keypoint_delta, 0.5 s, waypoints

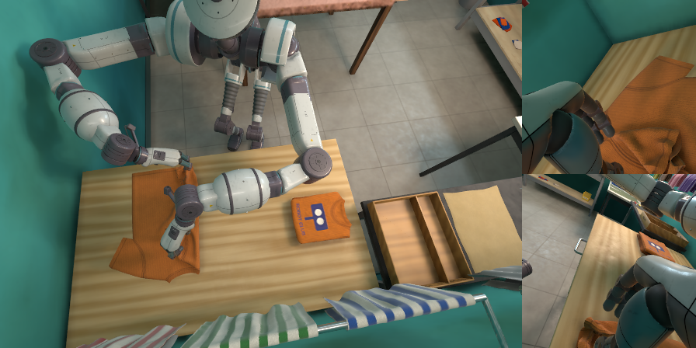R -321 939 374, 8 99 9, 100 -7 -6, 40, tips 21 28 153, 30 88 154, 6 88 154. L -273 937 64, 2 100 -3, 50 2 86, 40, tips 21 -28 153, 30 -88 155, 6 -88 155. Base. Camera 1814, 3 94 33, 100 -3 0

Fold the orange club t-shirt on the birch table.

R528500516477497465484506494t500500500i500500500m500500500 L530505505498498501495500514t500500500i500501500m500500500 B499500500
